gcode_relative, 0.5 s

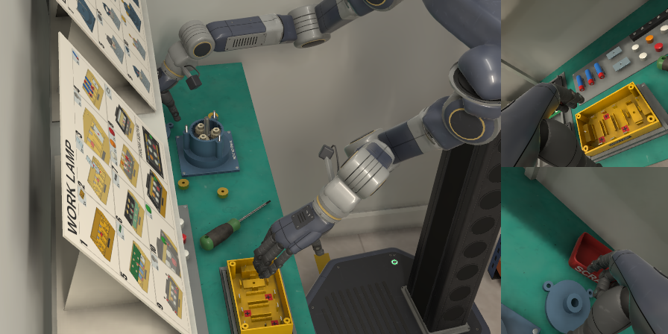R 582 -315 825, 0 0 -100, 100 -2 0, 70, tips 15 -11 123, 16 104 124, 6 43 79, -10 40 66, -22 39 59. L 426 247 939, 0 0 -100, -100 0 0, 96, tips 15 12 123, 21 -106 124, 4 -106 125, -13 -107 122, -28 -104 102. Base. Camera 794 1168 2146, -21 -68 -70, -96 27 3

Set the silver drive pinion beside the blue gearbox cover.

T1 G91 G1 X-4.7 Y3.7 Z5.0 A0.0 B0.0 C0.0 S47.0
T1 M100 (thumb) 0.0 16.1 0.9
T1 M100 (index) -0.6 -18.3 1.5
T1 M100 (middle) -0.2 0.0 -3.5
